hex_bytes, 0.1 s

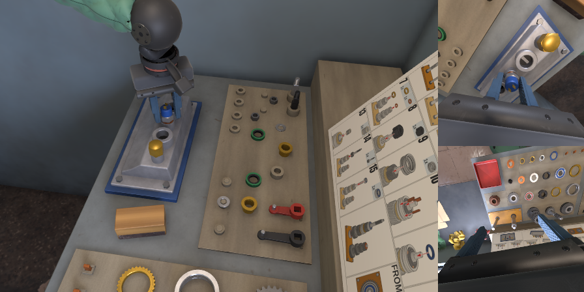R -90 201 -212, 0 100 0, 6 0 100, 110. L -99 504 523, 0 100 0, -94 0 -33, 33. Base. Camera 601, 2 76 65, 100 -2 0

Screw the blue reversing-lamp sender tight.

800800800800800800000800800800800800800FFF800800800
